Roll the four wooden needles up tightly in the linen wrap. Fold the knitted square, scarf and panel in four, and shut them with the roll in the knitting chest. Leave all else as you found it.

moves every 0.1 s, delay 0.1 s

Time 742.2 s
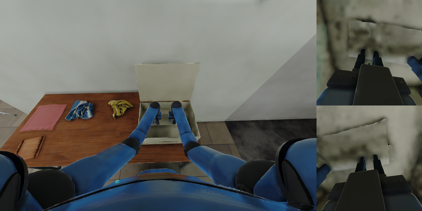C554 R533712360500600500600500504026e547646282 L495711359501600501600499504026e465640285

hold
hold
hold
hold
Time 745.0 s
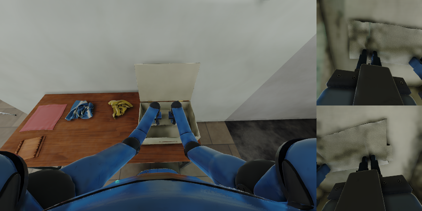C554 R533712360500600501600500504013e547646282 L495711358501600500600499504012e465640285

R498503500
R498503500499500499497 L502502501500500500497
R497503500 L503502501
R498503499 L503502501500500500497
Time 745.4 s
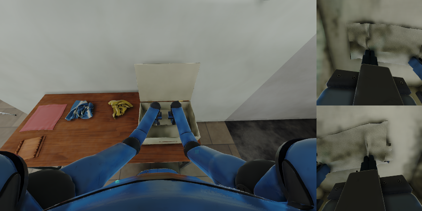C554 R532712361500600500600500504004e547646283 L496712359500600500600500504003e466639286

R498503499 L504502501
R497503499
R497503499 L503502501
R497503499 L503502501
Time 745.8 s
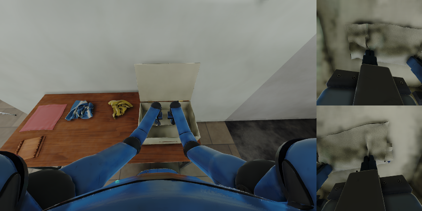C554 R531712360501600500600499504004e546646283 L497712358500600500600500504002e466639286

R497503499 L503502501
R498503499500500501500 L503502501
L502502501
hold
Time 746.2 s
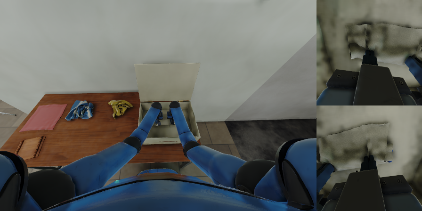C554 R530712360500600501600500504004e547646282 L498712358500600500600500504002e467639286

R499504499499500500500
L501503501
hold
hold
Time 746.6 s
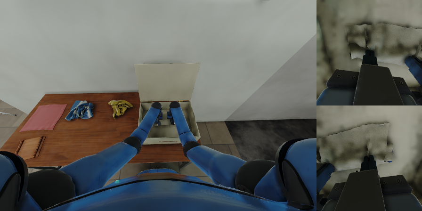C554 R530712361500600500600500503004e546646283 L498712359500600500600500504002e467639287

hold
hold
hold
hold
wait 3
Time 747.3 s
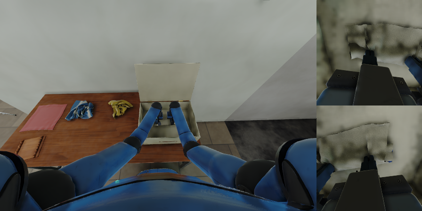C554 R530712361500600500600500503004e546646283 L498712359500600500600500504002e467639287

hold
hold
hold
hold
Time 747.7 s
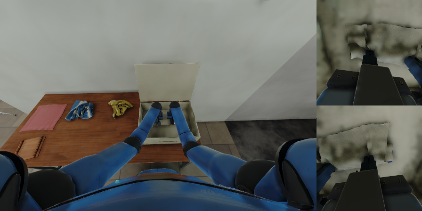C554 R530712361500600500600500503004e546646283 L498712359500600500600500504002e467639287

R499503499 L501501501
R499502499
R500501499 L501500501
hold
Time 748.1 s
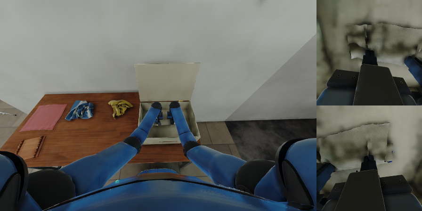C554 R530712360500600500600500504004e546646282 L498712358500600500600500504002e467639286

R499501499
hold
hold
hold
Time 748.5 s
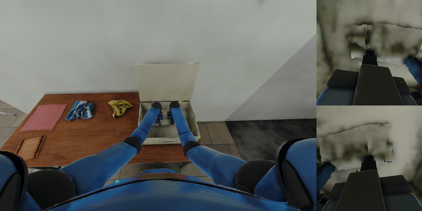C554 R530712360500600500600500504004e546646282 L498712358500600500600500504002e467639286

hold
hold
hold
hold
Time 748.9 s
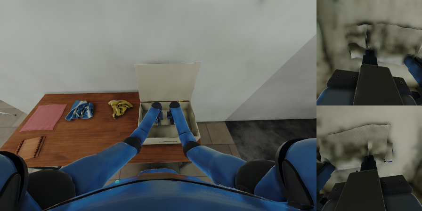C554 R530712360500600500600500504004e546646282 L498712358500600500600500504002e467639286

hold
R500501500 L501500500
hold
L500500500
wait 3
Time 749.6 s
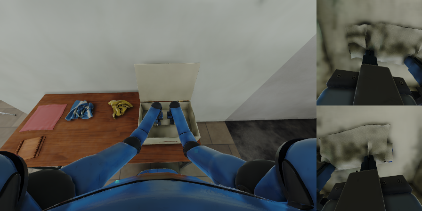C554 R530712360500600500600500504004e546646282 L498712358500600500600500504002e467639286

hold
hold
hold
hold
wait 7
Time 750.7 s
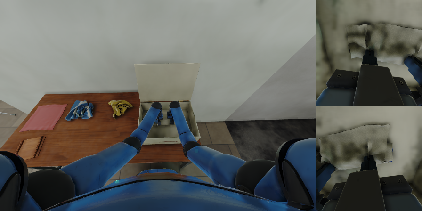C554 R530712360500600500600500504004e546646282 L498712358500600500600500504002e467639286

hold
hold
hold
hold
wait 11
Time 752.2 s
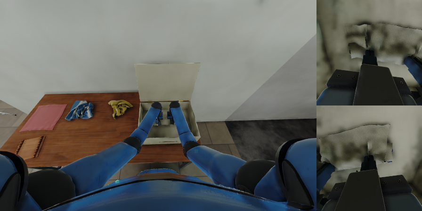C554 R530712360500600500600500504004e546646282 L498712358500600500600500504002e467639286

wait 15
R500500499 L500499500
hold
R500500500 L500499500
hold
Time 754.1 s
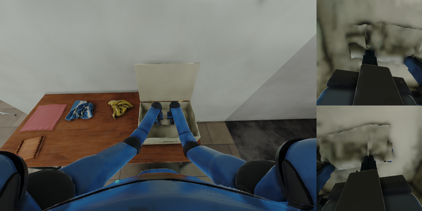C554 R530712360500600500600500504004e546646282 L498711358500600500600500504002e466639286

hold
hold
hold
hold
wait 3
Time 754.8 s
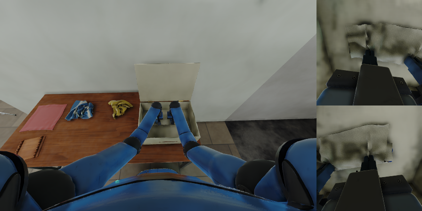C554 R530712360500600500600500504004e546646282 L498711358500600500600500504002e466639286

hold
hold
hold
hold
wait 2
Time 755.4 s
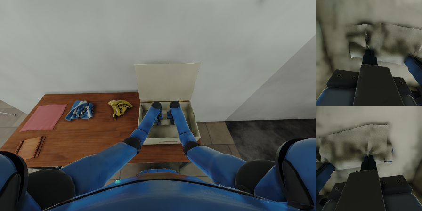C554 R530712360500600500600500504004e546646282 L498711358500600500600500504002e466639286

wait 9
R500502500
R500503500
hold
hold
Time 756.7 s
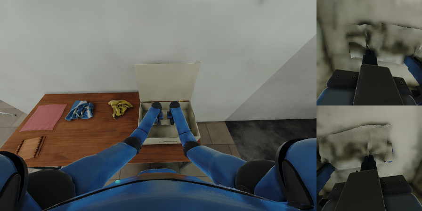C554 R530712360500600500600500504004e546646282 L498711358500600500600500504002e466639286

hold
R500502499500500500505
R500501499
hold
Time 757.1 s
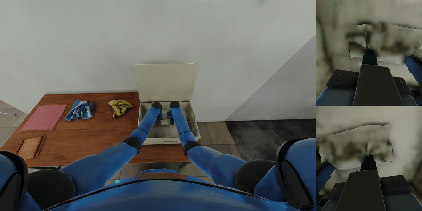C554 R530712360500600500600500504004e546646282 L498711358500600500600500504002e466639286

R500502500
R500502500500500500495
hold
hold
